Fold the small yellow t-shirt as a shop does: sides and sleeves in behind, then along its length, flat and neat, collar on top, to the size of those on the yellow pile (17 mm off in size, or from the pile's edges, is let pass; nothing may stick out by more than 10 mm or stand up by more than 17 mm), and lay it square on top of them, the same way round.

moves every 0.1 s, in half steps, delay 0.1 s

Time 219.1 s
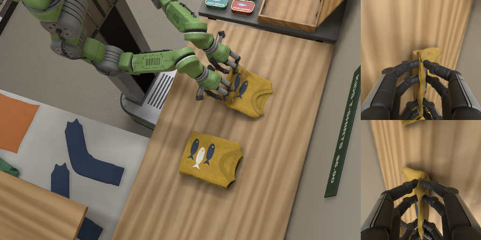C570 R486789364548586483419551528001t520489645i518506642m482509643r482489645e380748388 L496789391548586483581449472003t518511644i518491643m482493643r482513645e428756467

R451544520502500508500 L453544520502500508500
R453544518504500508500i500469479 L453544520502500508500
R453542518504500508500 L453542518502500508500
R455538517502500508500 L453538518502498508500
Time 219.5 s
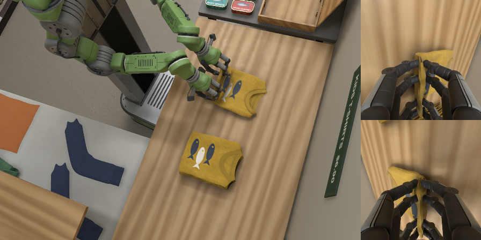C570 R476798368543589485416546530001t520489645i518506642m482509643r482489645e372749390 L485799395544589484584454471003t518511644i518491643m482493643r482512645e424757473

R456532515502500508500 L456530515502498508500
R464522511502500506500 L466522513502500508500
R474514509 L476516509t500475486
R486508506500498502500 L486508504
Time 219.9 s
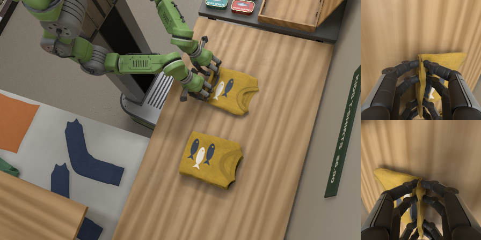C570 R467805370539591486414541530001t520489645i518506642m482509643r482489645e366749390 L477805398539591486586458470003t518510644i518491643m482493643r482512645e423757477

Li500534478
R498500500500500502500
L500500502
hold
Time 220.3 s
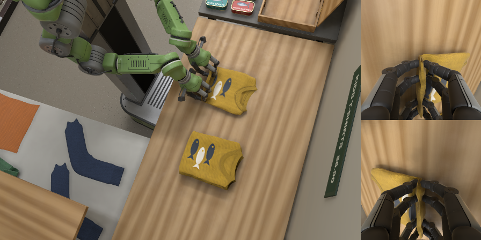C570 R466805371538591486414541530001t519489645i518506642m482509644r482489645e366749390 L476806398539591486586459470003t518510644i518491643m482492643r482512645e423757477

hold
hold
hold
hold
R500500502
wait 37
Rt499526485i500469480r500536476 Lm500533478
Rt499524486i500471482m500468480r500534478 Lt501476486i500533479m500532479r500462476
Rt499523488i500473484m500470482r500533480 Lt501477487i500532480m500531480r500463477
R498498502t499518491i500479489m500476487r500527485 L498498502t501481490i500526485m500526485r500469482
Rt499515493i500483492m500480490r500523489 Lt500484492i500523488m500523488r500472485
R498496500t499513494i500486494m500483492r500519491 L498498502t500487494i500519491m500519491r500476488
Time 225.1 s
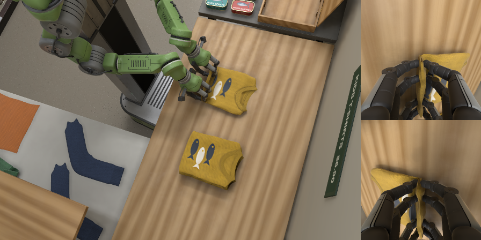C570 R466805371538591486414541530001t519489645i518506643m482509644r482489645e366749390 L476805398539591486586459470004t518510644i518491644m482492643r482513645e423757477

R496496500t499505498i500497499m500493498r500509497 L496498502t500495499i500508498m500507498r500488496
Rt499495501i500509503m500506502r500496501 L496496502t500505501i500494502m500493502r500502500
R498498502t500496501i500509503m500506502r500496501 Lt500505502i500493503m500492503r500503501
R498496502t500490501i500515503m500512502r500490501 L498496500t500510501i500487502m500488502r500509500
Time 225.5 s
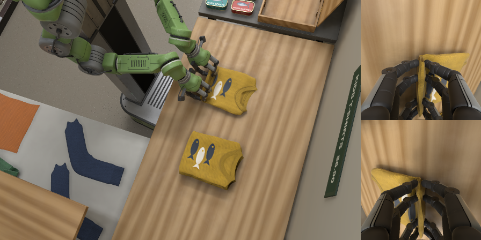C570 R466805371538591486414540530013t518485646i518514645m482515646r482485646e366749390 L475805398539591486586459470014t518516646i518485646m482484646r482516646e422757478

R498496502t500497501i500506502m500506501r500495501 L498496500t500504501i500494501m500494501r500504500
R496496502t500494500i500507501m500507500r500493500 L496494502t500506500i500493500m500492500r500507500
R496494502t500499500i500501500m500501500r500498500 L496494502t500501500i500499500m500499500r500502500
R496492502t500493500i500506500m500506500r500494500 L496494502t500506500i500494500m500495500r500506500
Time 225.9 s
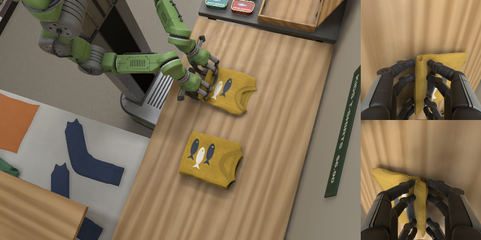C570 R465804371538591486414540530025t518479647i518521647m482521647r482479647e365748390 L475804398539591486586459470027t518521647i518479647m482477647r482522646e422757478

R496492502t500499500i500501500m500501500r500499500 L496494502t500501500i500499500m500500499r500501500
R496490502t500495500i500505500m500505500r500495500 L496490502t500504500i500496500m500496500r500504500
R496488502t500499500i500501500m500501500r500499500 L496486500500502502500t500501500i500499500m500499500r500501500
R494482504t500497500i500504500m500503500r500496500 L496480502t500503500i500497500m500497500r500503500
